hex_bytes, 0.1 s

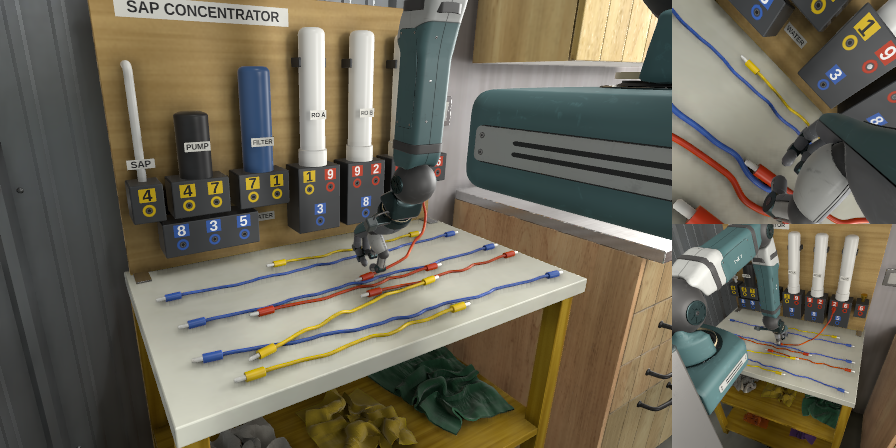R 72 383 848, 3 100 1, -49 0 87, 8, tips 18 31 106, 18 63 108, 7 44 74. Camera 404, 0 32 95, 100 -1 0

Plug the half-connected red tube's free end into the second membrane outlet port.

81380783B80881880AEB0800800800800800800800800800
